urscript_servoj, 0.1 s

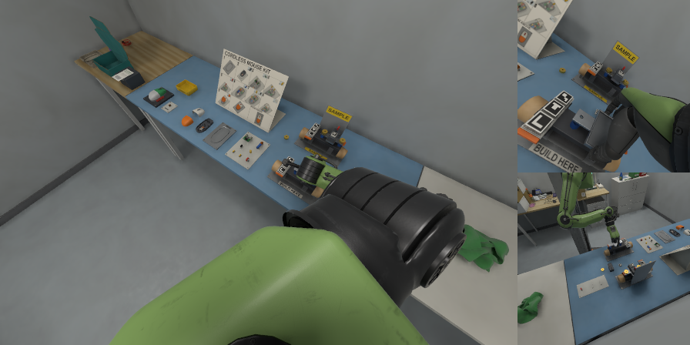R joints -32 45 130 -94 96, 281 -392 138, 0 -1 -100, 35 -94 1, 44, tips 15 7 125, 15 87 125, 6 45 63, -10 43 56. Torso joints 836. Base. Camera 105 -36 772, 40 -26 -88, -54 -84 0
servoj([-0.5505, 0.7913, 2.2726, -1.6357, 1.6754])
rq_move(137)
set_thumb([0.015, 0.007, 0.125])
set_index([0.015, 0.087, 0.125])
set_middle([0.006, 0.045, 0.063])
set_ring([-0.010, 0.043, 0.056])
set_torso([0.836])
set_base([0.000, 0.000, 0.0000])

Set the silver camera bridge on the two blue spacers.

servoj([-0.5494, 0.7936, 2.2763, -1.6406, 1.6760])
rq_move(178)
set_thumb([0.017, 0.044, 0.118])
set_index([0.019, 0.051, 0.119])
set_middle([0.006, 0.044, 0.063])
set_torso([0.830])
set_base([0.000, 0.000, 0.0002])
